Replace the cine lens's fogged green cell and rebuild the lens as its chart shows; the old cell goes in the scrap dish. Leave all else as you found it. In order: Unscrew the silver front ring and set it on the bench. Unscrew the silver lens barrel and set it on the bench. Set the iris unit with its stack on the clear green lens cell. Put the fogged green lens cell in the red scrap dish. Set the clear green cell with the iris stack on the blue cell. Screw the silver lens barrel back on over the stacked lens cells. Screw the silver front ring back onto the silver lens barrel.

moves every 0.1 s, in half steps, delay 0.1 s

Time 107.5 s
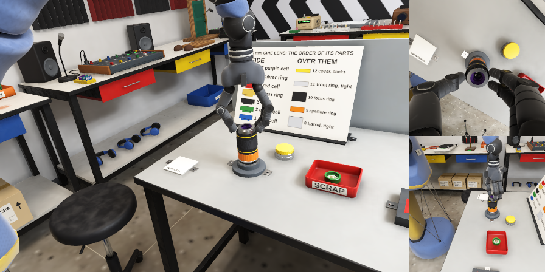C526 R520584431500600499600500495050t500463677i515535678m485536678e522435340

hold
Rt500501500i500498500m500499500
R496496500502504500500t500510500i500490500m500490500
R496496500502508500500t500503499i500498499m500498499
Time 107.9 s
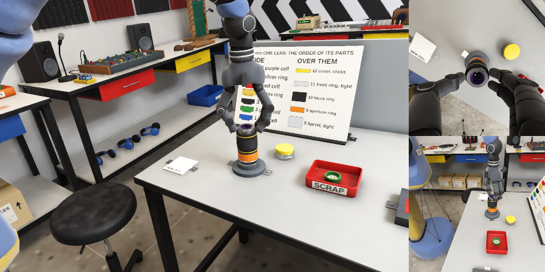C526 R520584431500600499600500495048t500464677i515534678m485535678e522435340

R498496498500508500500t500509498i500492498m500492498
R498496498500506500500t500516494i500488496m500488496
R498496500500506500500t500522493i500483496m500484496
R498496498500512500500t500520493
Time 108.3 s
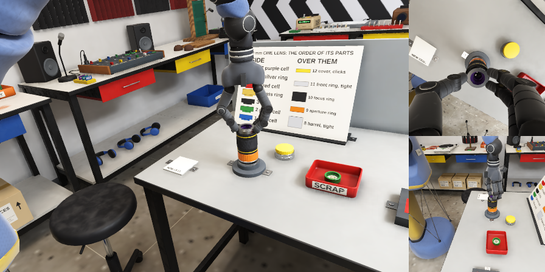C526 R520584431499600499599500490038t500469676i515530678m485530677e522436339

R498496498500544500500t500521493i500484495m500485496
R498496500500578500500
R498496500500592500500e524532491
R498496500500594500500
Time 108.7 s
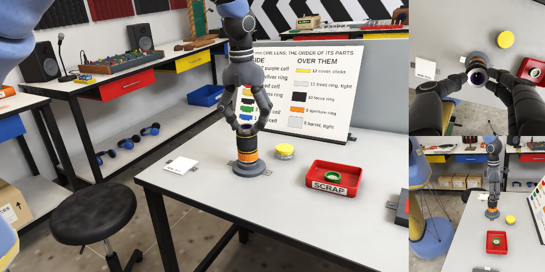C526 R520584431500600499587500451037t500470676i515529678m485530677e524438338

R500496498500594500500
R500496498500594500500
R498496498500596500500
R500496498500596500500e520532491
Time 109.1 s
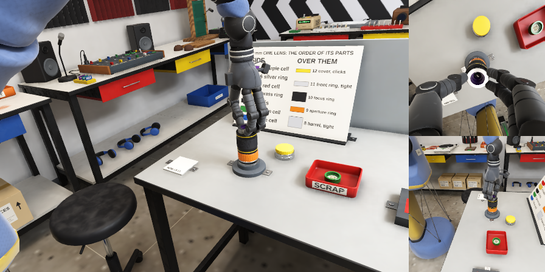C526 R520584431500600499533499406037t500469676i515529678m485529677e528443336

R500496498500594500500
R498496498500594500500
R498496498500594500500
R500496498500594500500
